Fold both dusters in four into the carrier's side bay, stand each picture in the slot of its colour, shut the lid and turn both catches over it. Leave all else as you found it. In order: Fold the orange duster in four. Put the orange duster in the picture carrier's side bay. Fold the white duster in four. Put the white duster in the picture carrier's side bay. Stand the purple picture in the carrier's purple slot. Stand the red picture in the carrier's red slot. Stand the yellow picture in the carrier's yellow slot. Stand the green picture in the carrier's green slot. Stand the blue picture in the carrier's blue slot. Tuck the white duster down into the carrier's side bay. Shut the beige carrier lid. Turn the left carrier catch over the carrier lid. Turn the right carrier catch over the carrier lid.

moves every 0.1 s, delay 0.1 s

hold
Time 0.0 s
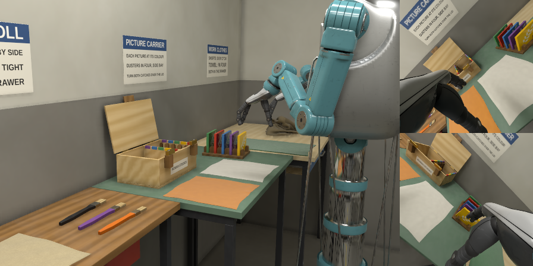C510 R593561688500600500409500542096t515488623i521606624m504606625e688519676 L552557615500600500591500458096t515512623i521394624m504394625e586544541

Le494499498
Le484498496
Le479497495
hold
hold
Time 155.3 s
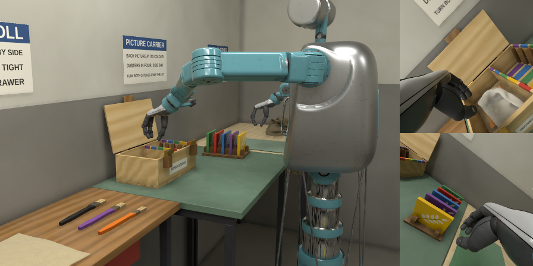C510 R574578739484598493412489547017t515531625i521563626m504562625e671524711 L458569608486599508586516451022t515472624i521436626m504435625e504504529

L538510450498510497500t501490498i500508498m500504499
L534521450498511496500t500499500i500501500m500501500
L530531451498512496500t500494498i500504499m500503499
L525540456498512497500t499503501i500496501m500500501
L519543462498510497500
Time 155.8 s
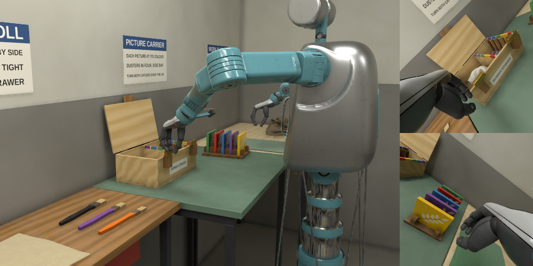C510 R574578740484598493412489547017t515531625i521563626m504562625e671524711 L476579583493600506576510435011t515466623i521441624m504438624e515505501

L511529476m500499501
L504511491499502499500
hold
hold
hold
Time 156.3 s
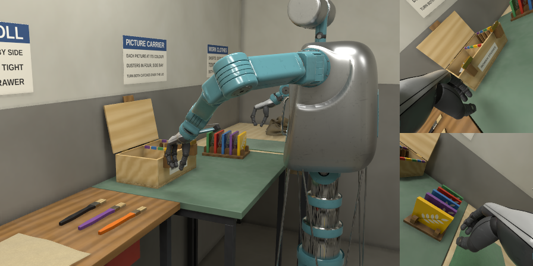C510 R574578740484599493412489547017t515531625i521563626m504562625e671524711 L480589575495600505571507430016t515469624i521437625m504437626e521508494

Re499507498
Re499520493
Re497532488
R500500500e494538485
Re490540484
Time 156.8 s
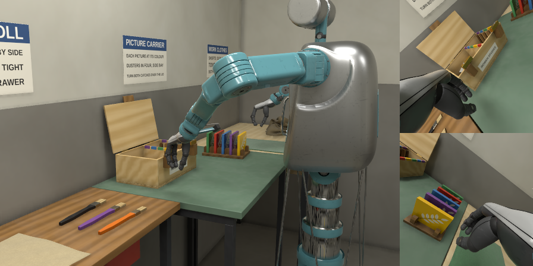C510 R574578740484599493412489547017t515531625i521563626m504562625e671532708 L480589575495600505571507430016t515469624i521437625m504437626e520508494

Re486541483 Le499497501
Re482540482
Re478538481
Re474536480
R500500500500500499500e470534480
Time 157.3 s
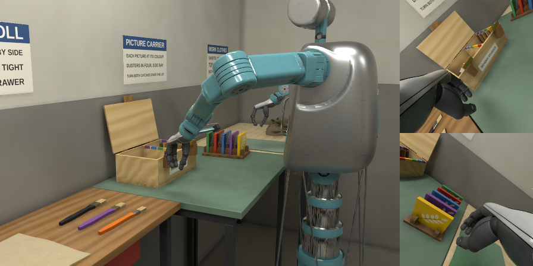C510 R574578740484598493412489547017t515531625i521563626m504562625e663553699 L480588575495600505571507430016t515469624i521437625m504437626e520508494

Re467531481
Re470524484
hold
hold
hold
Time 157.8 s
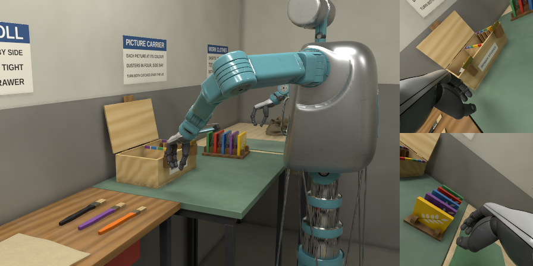C510 R574578740485599493412490547017t515531625i521563626m504562625e649566690 L480589575495600505571507430016t515469624i521437625m504437626e520507494

B500501501
B506507511
B515517528
B522525541
B523526542
